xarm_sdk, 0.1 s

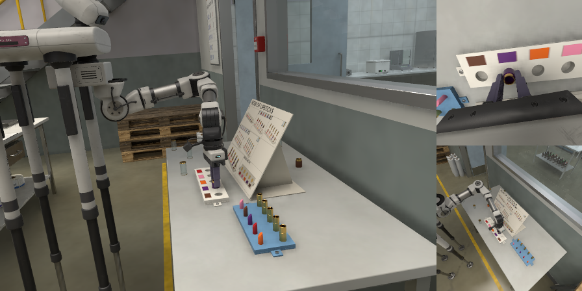R 582 -320 36, 0 0 -100, -11 99 0, 25. Base. Camera 436 -1405 459, 14 95 -26, 98 -17 -7
arm.set_servo_cartesian([581.6, -319.6, 35.9, 179.9, 0.1, -173.7])
arm.set_gripper_position(190)
base.move(0.0, 0.0, 0.0)

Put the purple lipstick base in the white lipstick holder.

arm.set_servo_cartesian([581.6, -319.6, 33.8, 179.9, 0.1, -163.7])
arm.set_gripper_position(0)
